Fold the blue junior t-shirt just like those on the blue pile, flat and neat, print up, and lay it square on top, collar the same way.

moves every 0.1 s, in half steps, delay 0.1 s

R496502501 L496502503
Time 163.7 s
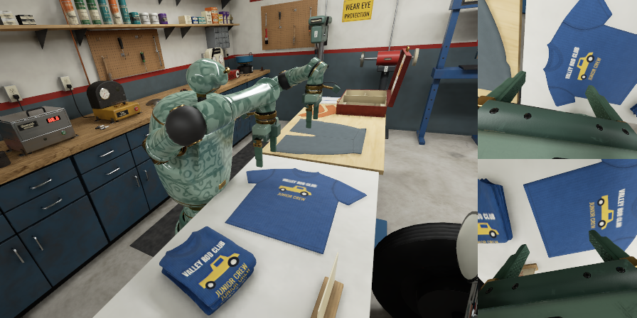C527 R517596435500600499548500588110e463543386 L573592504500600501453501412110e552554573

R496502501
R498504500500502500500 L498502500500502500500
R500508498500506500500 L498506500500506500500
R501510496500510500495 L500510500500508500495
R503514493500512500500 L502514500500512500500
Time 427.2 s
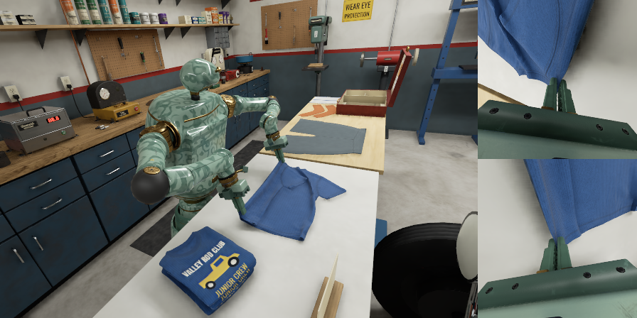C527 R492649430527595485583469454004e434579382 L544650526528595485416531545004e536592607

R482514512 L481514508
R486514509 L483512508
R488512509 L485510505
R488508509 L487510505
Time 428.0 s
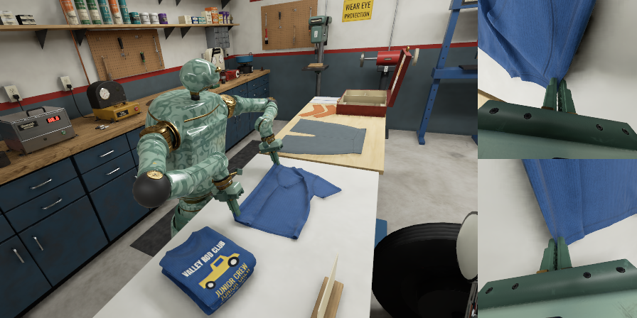C527 R487653434527595485583469454004e435582382 L538654528527595485416531545004e535595609

R495504503
hold
hold
hold
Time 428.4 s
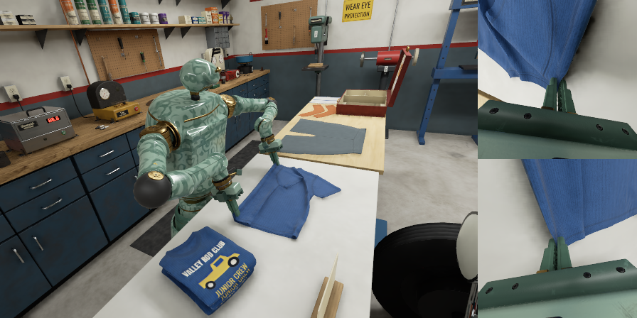C527 R486654434527595485583469454004e435583383 L538654529527595485416531545004e535595609

hold
hold
L494502499
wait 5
L494500501502500502500
R495502503500500502500
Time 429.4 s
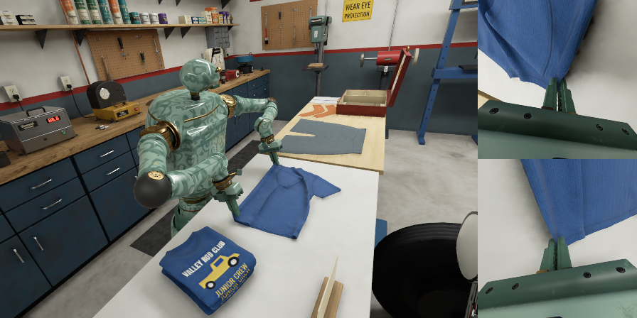C527 R486654434527595485583469454004e435583383 L537655529527595485416531545004e535595609

R491502504503500504500 L493500504503500504500
R489502506503500505500 L491502506503500505500
R487502507504500507500 L487502507503500505500
R486502509504500509500 L488502509504500507500
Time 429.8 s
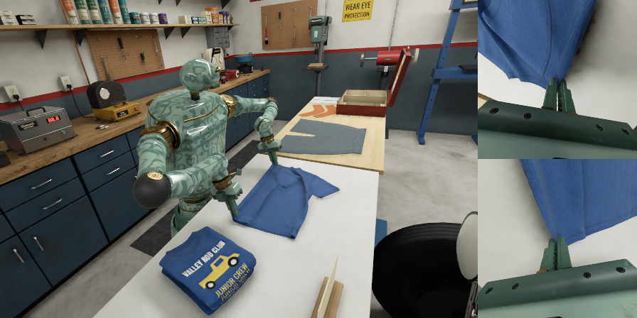C527 R485654435524596486584472454004e435583382 L536654529524596487415527546004e535595608

R486502509506500509500 L484502510504500509500
R484502510506500509500 L484502510506500511500
R482502510506500511500 L484502510506500511500
R482502510504500511500 L483502508506500509500
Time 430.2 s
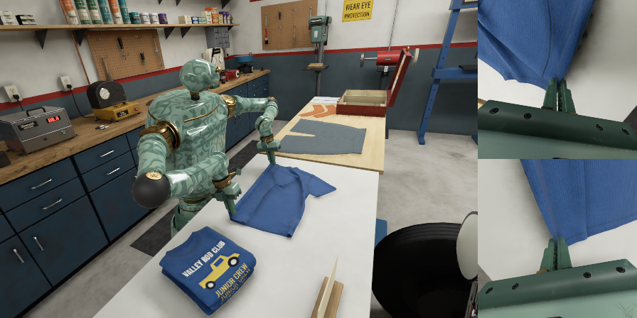C527 R482654436517598490586480453004e434583382 L533654531517598491414519547004e535594609

R483502508504500509500 L485502507506500509500
R485502507504500509500 L485502507506500509500
R487502507504500507500 L488502509504498507500
R489502506504500507500 L489502506503498505500
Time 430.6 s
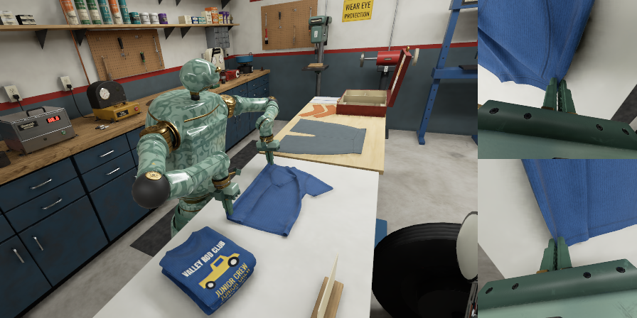C527 R479654438510599494587488452004e434583382 L530655532510599495413512547004e536593608

R491502506 L491502506503500504500
R493502504502500502500
L496500503500500502500
L496500501
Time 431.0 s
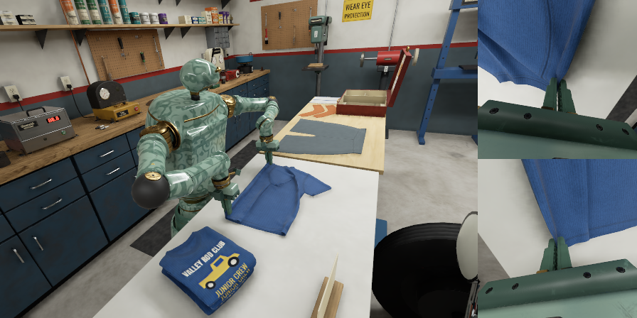C527 R478654438508600496587491452004e434583382 L529655533508600496412509547004e536593608

hold
hold
hold
R496502503500500502510 L496502501
R495502505500500502512 L495502503500500500511
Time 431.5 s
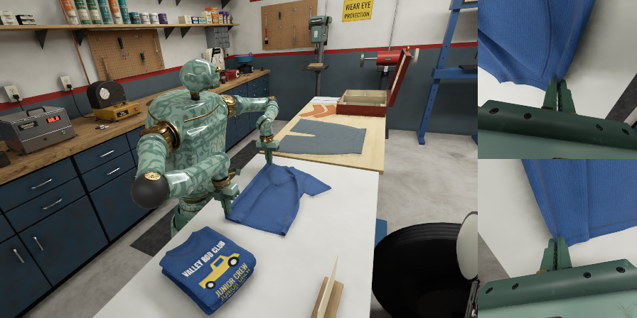C527 R478654438508600496587491452004e434583382 L529655533507600496412508547004e536593608

R491502506500500502500 L491502504500500502500
R489500508501500504508 L489500504503500504515
R491502508 L488500502503500504500
R493502506502500502505e507496503 L492500502503500504504
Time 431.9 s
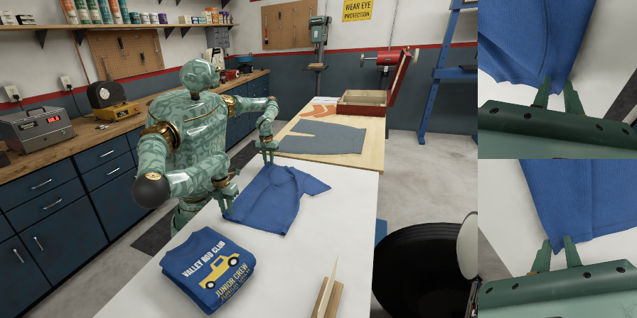C527 R476654439506600496587493452024e434583382 L527655534506600497412507547024e536593608

R493496504503500504500 L493496504503500504500
R495488503503500505503 L495490503503500504503
R496482503503500505500 L495482503503500505500
R496476503503500505503 L496476501501500506503
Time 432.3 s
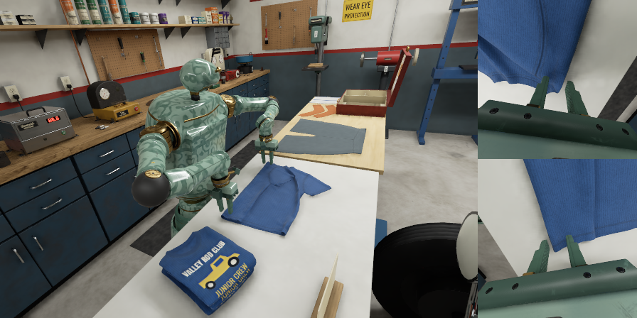C527 R476653440503600498588497452032e434581382 L526653534503600499412503547031e537592607

R496470503501500506500 L496472501501500506500
R496470503501500506500 L495470503503500505500
R496474503503500505500 L496474503503500504500
R498480502503500504500 L498478498503500504504
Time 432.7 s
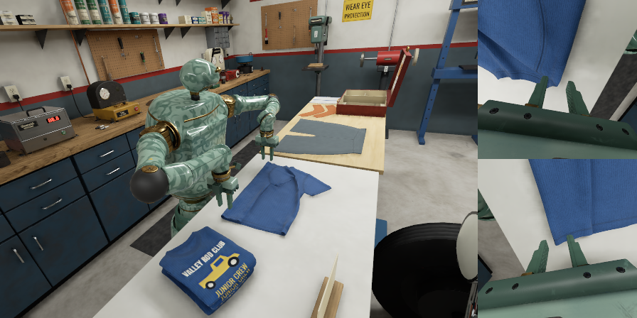C527 R475646440499600500588501452035e434578382 L526647534499600500412499547034e537589607

R504484499 L505482493
R511488494500500500503 L512486487500500500500
R522490489500500498500 L526488476
R533492483 L537490464500500498503
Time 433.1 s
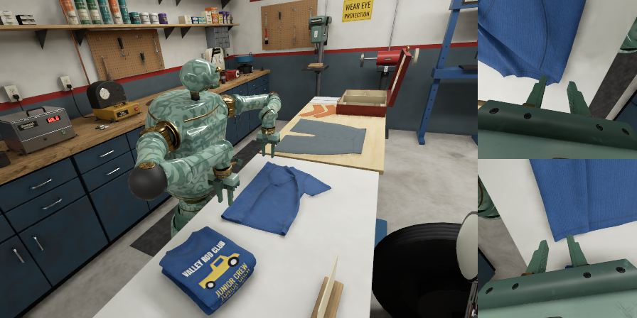C527 R477642440497600501588503452038e434576382 L528643533497600501412497547038e539586605

R543492479 L546490454
R550492475498500498500 L555490448498500498500
R554494473 L560490443498500498500
R556494472 L563492440
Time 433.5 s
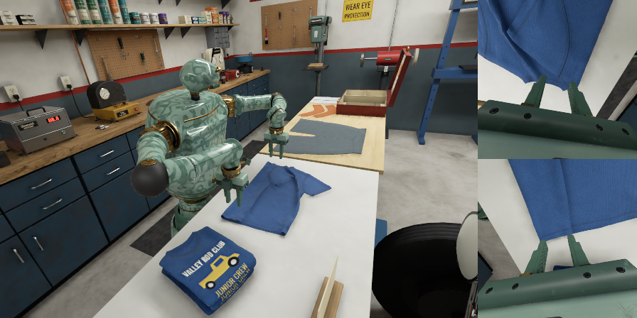C527 R486640435498600501588502452038e436574383 L538641523498600501412497547041e543586596

R557496472500500498500 L563494438499500496500
R557496472 L561494440
R550496475499500496500 L556496446497500496500
R547498478 L553498448
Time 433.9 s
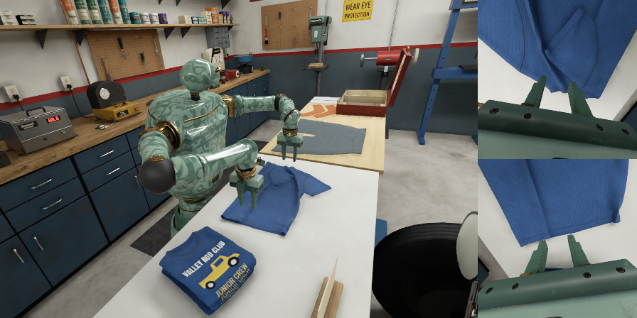C527 R499639428498600500588501452038e441573385 L552639510499600501412498547041e548585583

R543504479 L547502451
R541510479 L546508454
R539514482 L546518454
R541518481 L546524454
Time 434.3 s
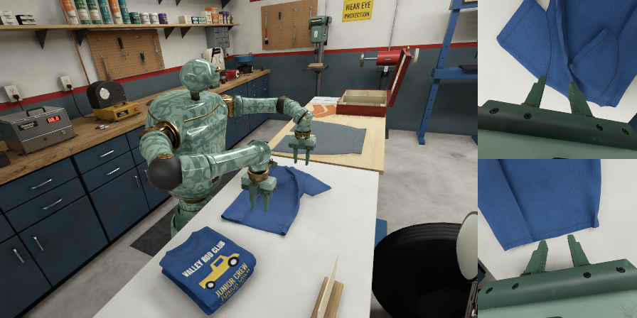C527 R509640423500600500588500452038e446573387 L563639498499600501412499547041e550586572

R541524479 L546528454
R539526480 L546530454
R537526482 L540532457
R533526483 L537532460
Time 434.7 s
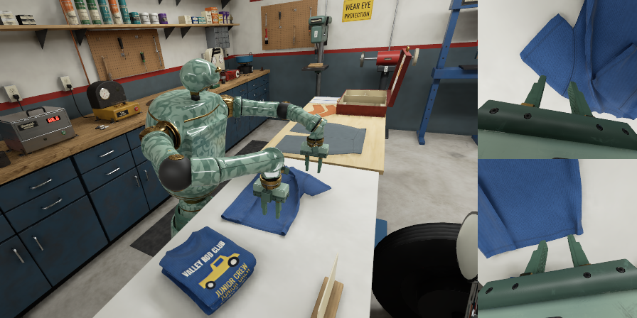C527 R519644418499600500588501452038e452575389 L574645488499600501412499547041e549590558

R528524486 L532528467
R522522489 L525526474
R515516493 L515520483
R509510496 L506512491
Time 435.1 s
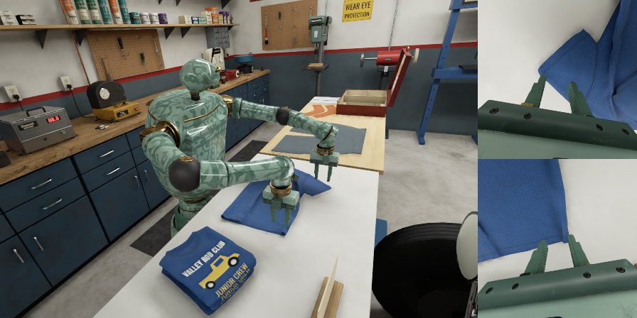C527 R526650414499600500588500452038e457578392 L582651480499600501412499547041e547593546

L502506498
hold
hold
hold
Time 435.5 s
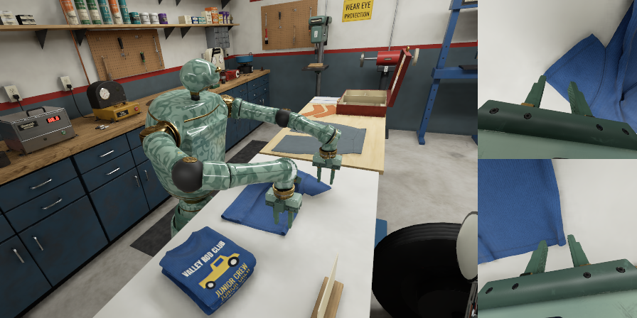C527 R527651414500600500588500452038e458579392 L583653478500600501412499547041e546594543

hold
hold
L497498505
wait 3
R496510499500500502500 L494506501
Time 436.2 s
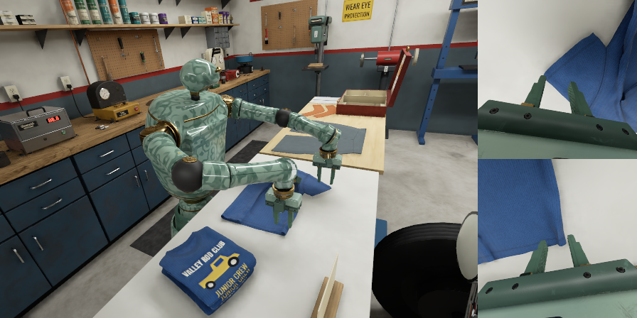C527 R527651414500600500588500452038e458579392 L584653478500600500412500547041e546594544

R495520497501500504500 L494514501
R495526497503500504500 L494520501
R496526499503500504500 L494520501
R494522499503500504500 L493516504
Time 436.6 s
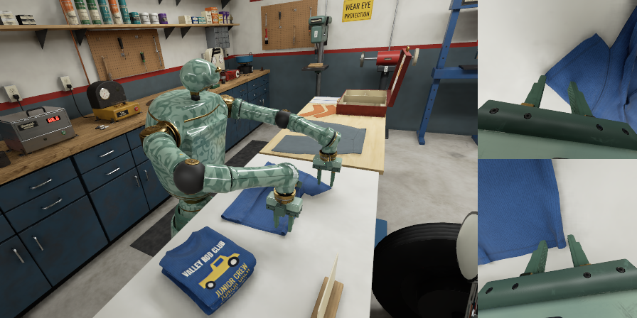C527 R527655413497600501588503452038e458581393 L584656478500600501412499547041e546595543

R494518501 L495512503
R496514501 L495508503
R496510501 L495504503
L495502503
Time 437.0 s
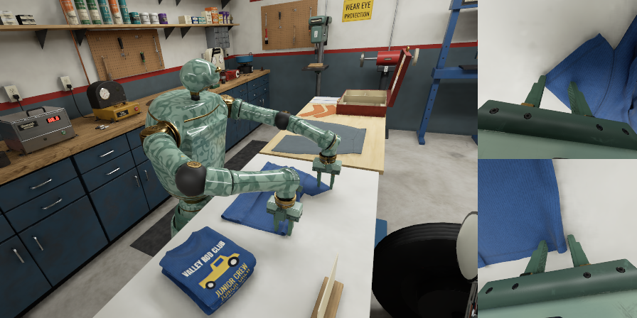C527 R527658413496600502588505452038e459583393 L583659478500600501412500547041e545597542

hold
hold
hold
L493500506498500500497
R495504503500500500495 L491502506498500500495
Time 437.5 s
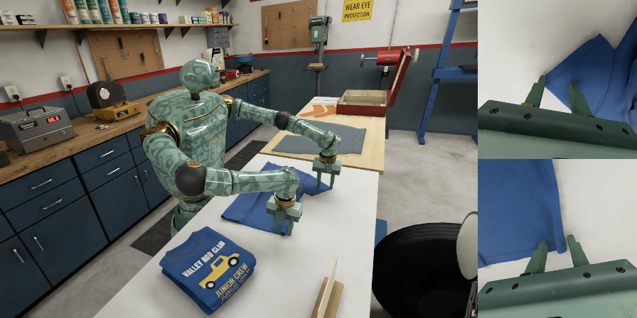C527 R527658413496600502588505452038e459583393 L583659478500600500412500547040e545597542

R493504504 L491502506
R493504504498500500493 L491502504500500500496
R493504504 L491502506
R493504504500500500497 L491502506500500500497
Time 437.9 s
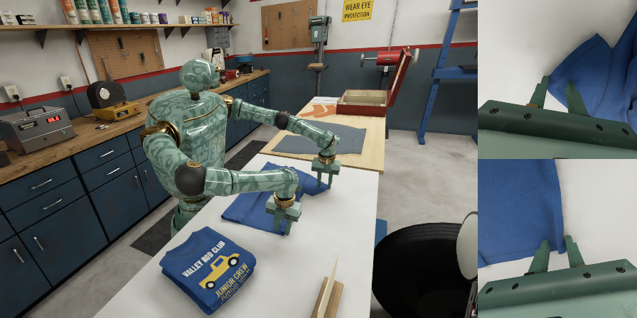C527 R526658413496600501588504452029e459583393 L583659478500600500412500547032e545597544

R493504504
R493504504500500500497 L493502506502500500496
R493504504 L491502506
R493504504500500500497 L491502506500500498496
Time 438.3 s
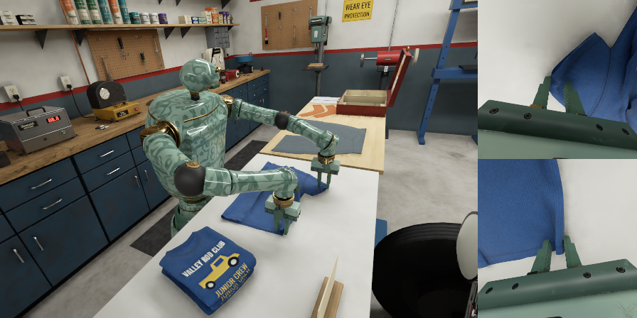C527 R525658414496600502588504452023e458583393 L582659479500600500412499547025e546597544

R493504504 L491502506
R493504504500500500496 L491502506500500500497
R493504504
R493506504500500500497 L493502504500500500496
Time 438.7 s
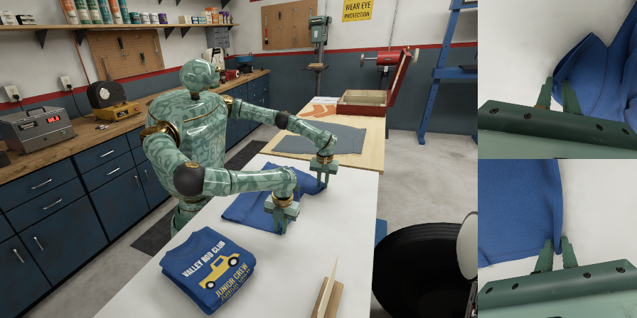C527 R525658414496600502588504452016e458583393 L581659479500600500412500547018e546598546

R493504504 L491502506
R493504504500500500497 L491502506500500500496
R493506504
R493506504500500500497 L493502504500500500497
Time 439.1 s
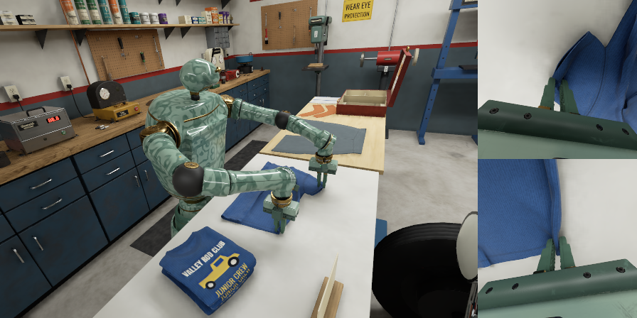C527 R524658414496600502588504452010e457583392 L580659479500600500412500547010e546598547

R493506504 L493502506
R493506504 L493502506500500500495
R493506504 L493502506
R493506504 L491502504
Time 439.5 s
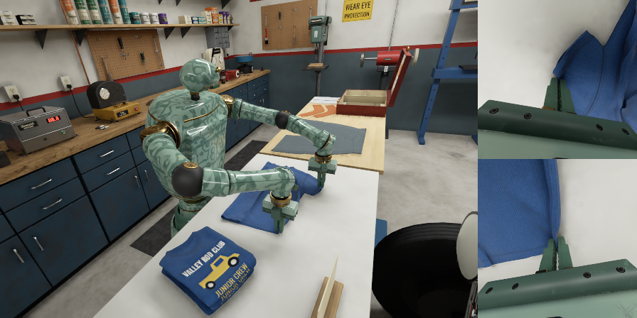C527 R523658415496600502588504452006e457583392 L580659480500600500412500547003e546598547

R493504504 L493502504
L495500503
R496502501 L496498503
R496500501 L496498503
hold
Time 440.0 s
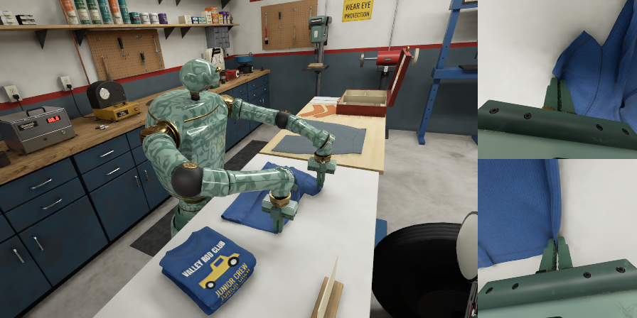C527 R523658415496600502588504452006e457583392 L579659480500600500412500547003e546598548

R496500501500500500495
L496498503
hold
hold
hold
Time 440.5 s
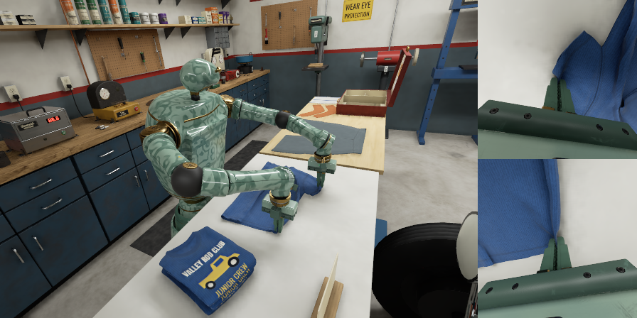C527 R523658415496600502588505452003e457583392 L579659480500600500412500547003e546598548

L495496503
R495500503 L493492504
R495496503 L489486506
R494492501 L488480509
R494492501500500498500 L486476509
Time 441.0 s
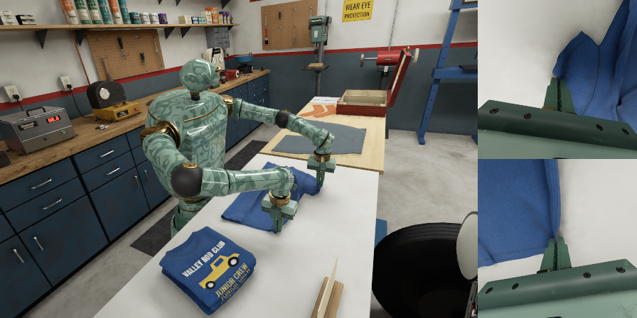C527 R523658415496600502588505452003e456582392 L578657480500600500412500547003e547597549

R493492504 L484474510
R493492504 L484474510
R495490503 L482474510
R493492504498500498500 L482474510e500486492
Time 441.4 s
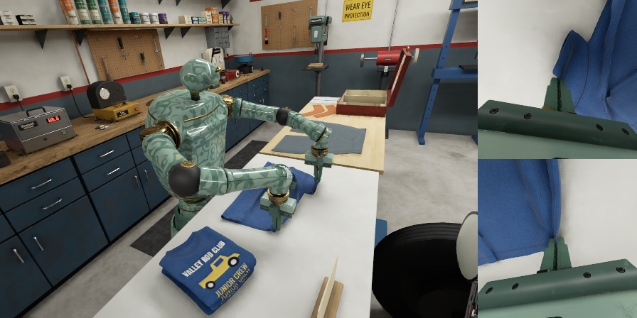C527 R522656415497600502588504452003e455581391 L576652482500600500412500547003e548594552

R493492504497500496500 L480472512
R491492504497500496500 L480470512
R491492504497500496500 L476472513
R491494506497500495500 L476472513
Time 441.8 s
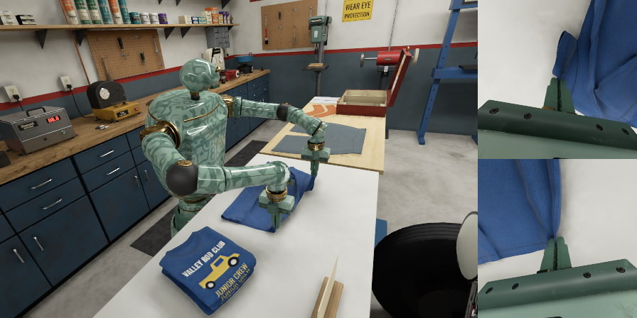C527 R521654416499600500588501452003e454580390 L572646484500600500412500547003e549590556

R491492506 L475472515
R491492504499500496500 L475474515
R489494506499500496500 L474476513
R489496506497500495500 L474480513500500498500
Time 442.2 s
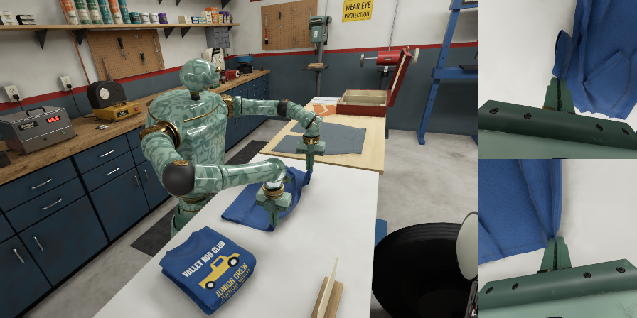C527 R520652416502600499588498452003e452579389 L568639487501600500412501547003e550586560

R489496506494500493500 L475482515497500496500
R489496506494500491500 L473484516497500495500
R489496504496500491500 L473484516497500495500
R489496504496500493500 L474486513497500495500
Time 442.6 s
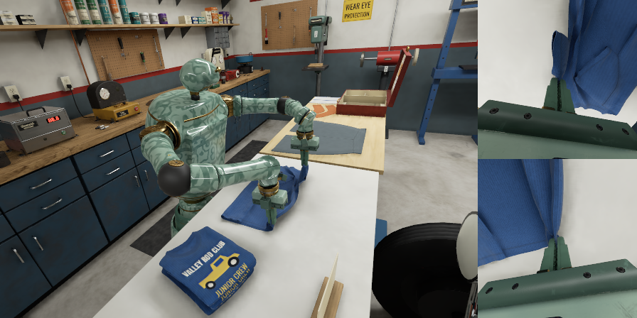C527 R518651418507600496588492452003e449578388 L563635490503600498412504547003e550584565

R489496506496500493500 L474488513497500495500
R489498506494500491500 L473492516499500494500
R489500506494500491500 L473496516497500495500
R489502506494500491500 L472500514496500493500
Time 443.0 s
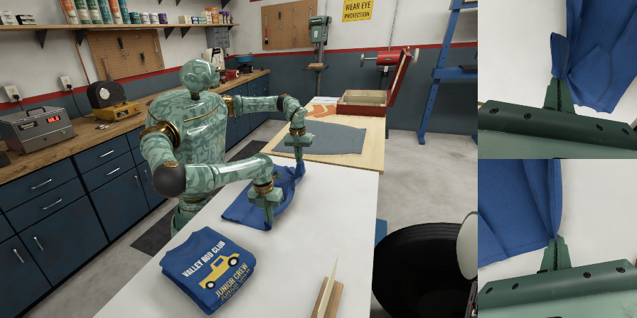C527 R516650418513599492587485453003e446578386 L557633493508600496412509547003e550582569

R489502504494500491500 L472504514496500491500
R489504504494500489500 L472510514496500491500
R489504504494500489500 L472514514494500491500
R489504506494500489500 L472518514494500491500
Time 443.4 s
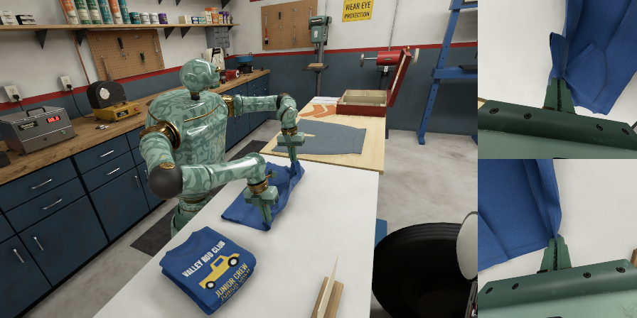C527 R514650419520597488585476454003e444579385 L552633496514599493413516547003e550582573

R489504506494500489500 L475520515496500489500
R491504506494500489500 L474520513496500489500
R491506506494500489500 L474522513494500491500
R489506504496500489500 L474524513494500491500
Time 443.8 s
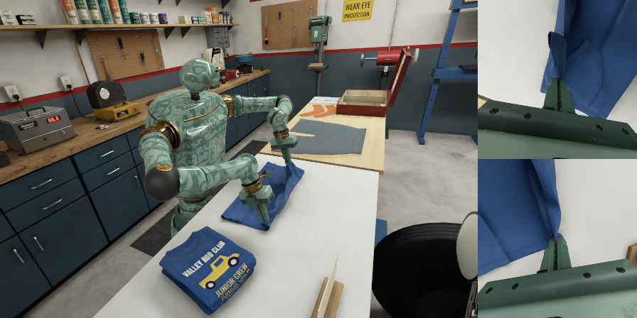C527 R513650420528595484583467455003e442579385 L547637498522597489415525546003e549585577

R491506504496500489500 L474524513496500491500
R491508504494500491500 L472526514496500493500
R491508506494500491500 L474526513496500493500
R491508506494500489500 L476526513496500491500
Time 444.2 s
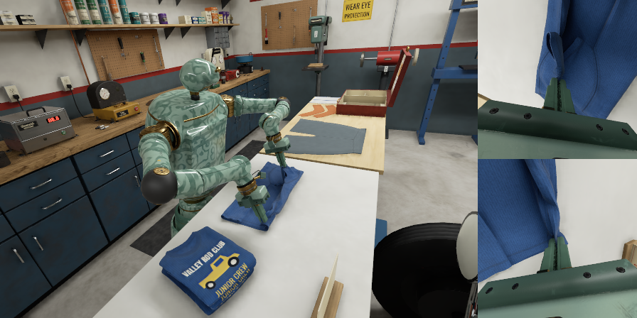C527 R511652421535591480580459456003e440581384 L542642501528595485416532545003e548589579

R493508504494500491500 L478524511496500491500
R495506503496500493500 L479524508497500495500
R495506503497500495500 L483522508497500496500
R495508503 L485520507497500496500
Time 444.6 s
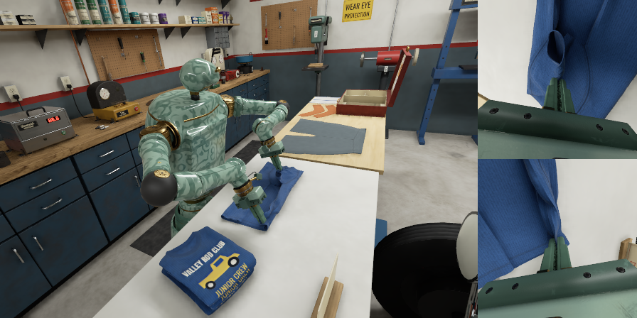C527 R510653422541588477577453458003e439583384 L537648503533593482418538544003e548593580

R495506503497500496500 L487520507499500496500
R496504503 L489516506499500496500
R496504501500500498500 L491510504
hold
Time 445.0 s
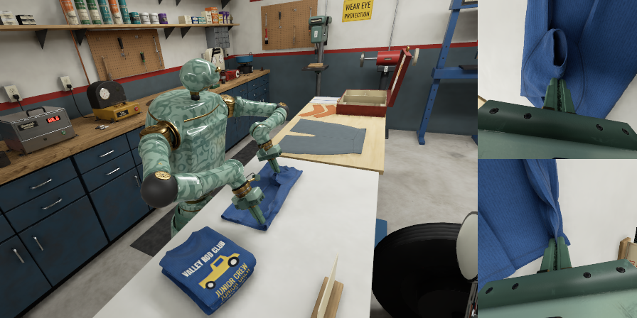C527 R510654422543587476576450459003e439584384 L535652505535592481419540543003e547597581

hold
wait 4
L494500501
hold
hold
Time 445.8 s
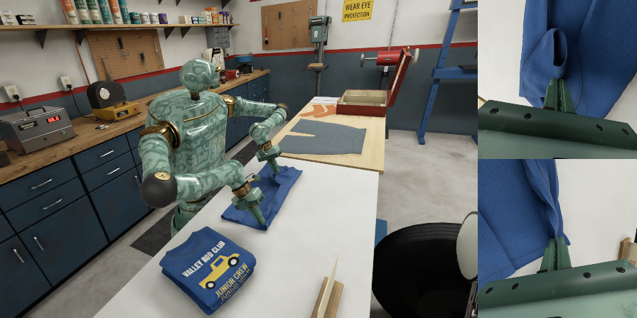C527 R509654422544587476576450459003e439584384 L535652505536591481419540543003e547597581

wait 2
L498500498
L500498498
R498500502 L502494498500500498500
R500500500 L504490499
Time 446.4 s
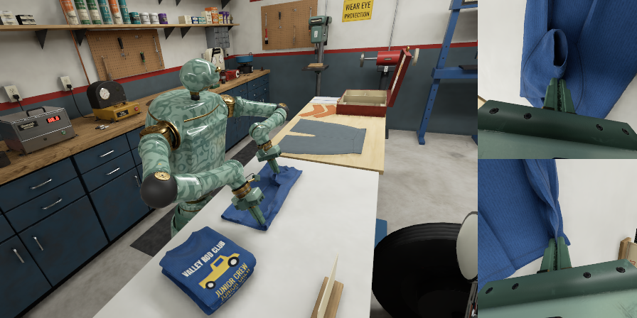C527 R509654422544587476576450458003e439584384 L535652504536591481420541543003e547597580

R500498500 L505484497
R500496500500500498500 L509482494
R500496500 L513478493498500498500
R502496500498500498500 L515474493
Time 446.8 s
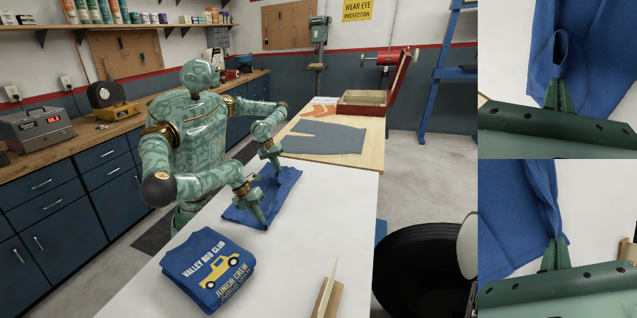C527 R510654422544586476576450459003e439584384 L537648503536591481420541543003e547595580

R502492500498500498500 L517472492499500496500
R500492500 L519468492
R500490500500500498500 L519464492
R502488500499500496500 L519462492497500496500
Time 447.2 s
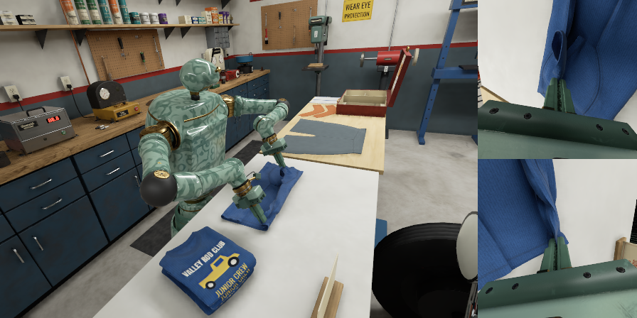C527 R511652421545586475575449459003e439583384 L542642502538590480421543543003e548591580

R500486500 L521460492
R500484500498500498500 L519460492499500496500
R500482500498500498500 L515456493499500496500
R498480500497500496500 L509454496497500496500
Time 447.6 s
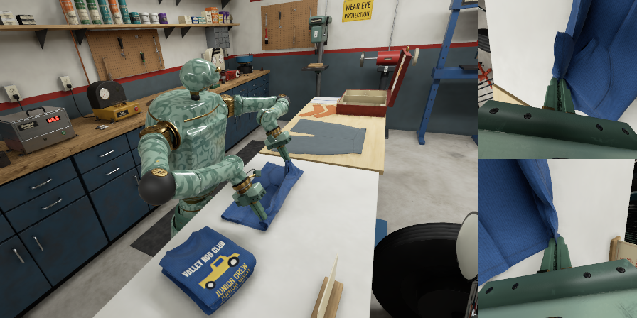C527 R512648421546585474575447459003e438581383 L547633500540589479422545543003e548585581

R496476501 L504452501497500496500
R496474503 L501450504497500496500
R495470505500500498500 L499452504499498496500
R493464506497500496500e504480501 L499452504499498496500
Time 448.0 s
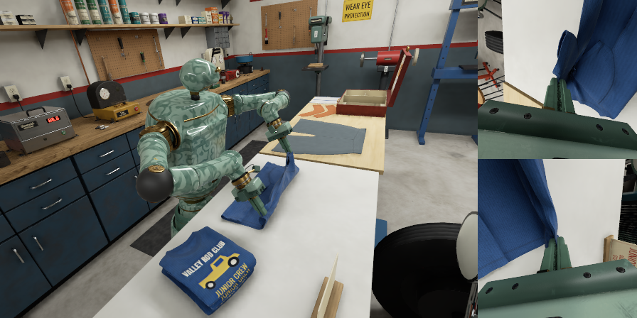C527 R511643421547584474574446460003e438579383 L549622500542588477423548542003e548579581

R489458506497500496500 L497450505497500495500
R487454507 L495448507
R487448507497500496500 L496448509497500496500
R486446509 L495450507497500495500
